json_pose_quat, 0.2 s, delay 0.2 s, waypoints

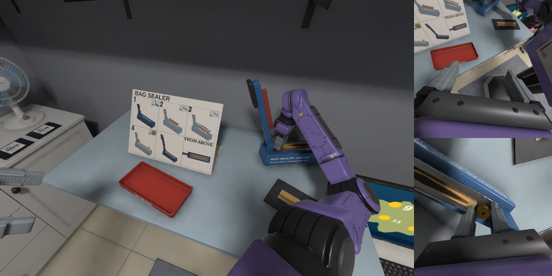R 283 -675 938, 0 -1 -100, -3 100 -1, 33. L 449 47 1167, -22 -75 -62, -97 26 3, 94. Base. Camera 110 -60 1452, 54 -53 -65, -71 -71 0
{"right": {"position": [0.283, -0.675, 0.938], "rotation": [0.001, 0.013, -1.000, 0.004], "gripper": 0.033}, "left": {"position": [0.449, 0.047, 1.167], "rotation": [0.355, 0.554, -0.709, 0.255], "gripper": 0.094}, "base": [0.000, 0.000, 0.000]}

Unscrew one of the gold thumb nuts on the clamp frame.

{"right": {"rotation": [0.001, 0.110, -0.994, 0.003], "gripper": 0.016}}
